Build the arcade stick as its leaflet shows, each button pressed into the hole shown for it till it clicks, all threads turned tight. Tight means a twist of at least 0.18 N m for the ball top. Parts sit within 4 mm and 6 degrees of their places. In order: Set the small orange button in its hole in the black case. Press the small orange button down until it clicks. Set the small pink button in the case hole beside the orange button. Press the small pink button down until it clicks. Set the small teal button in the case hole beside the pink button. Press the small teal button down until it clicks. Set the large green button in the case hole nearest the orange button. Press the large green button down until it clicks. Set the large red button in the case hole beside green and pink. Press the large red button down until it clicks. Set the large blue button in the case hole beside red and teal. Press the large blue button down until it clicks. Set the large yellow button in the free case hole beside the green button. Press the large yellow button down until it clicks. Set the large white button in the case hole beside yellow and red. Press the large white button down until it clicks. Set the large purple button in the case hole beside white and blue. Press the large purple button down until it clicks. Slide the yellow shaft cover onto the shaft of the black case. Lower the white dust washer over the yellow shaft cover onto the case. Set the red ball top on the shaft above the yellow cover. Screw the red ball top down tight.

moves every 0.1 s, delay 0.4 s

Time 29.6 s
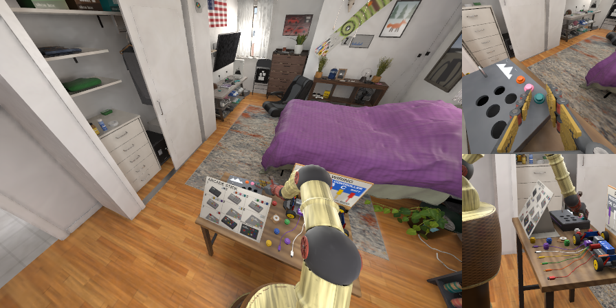C541 R552728432459557571586500551035e569596331

R497508497
R499512496
R499516495
R498519494
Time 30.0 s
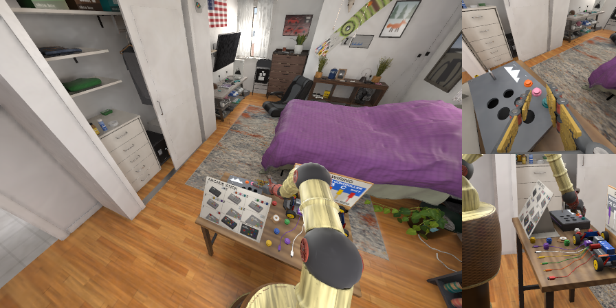C540 R547726431456557569585500553035e567595332

R498520494
hold
hold
hold
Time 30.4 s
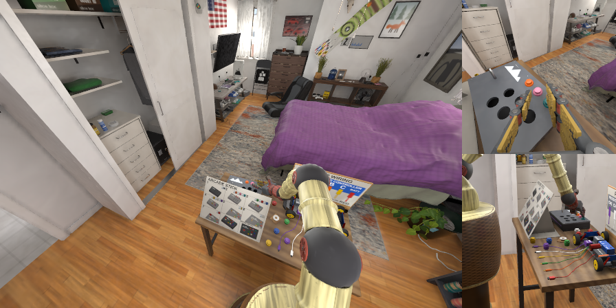C540 R547727432457556571584498553035e567597334

hold
hold
hold
hold
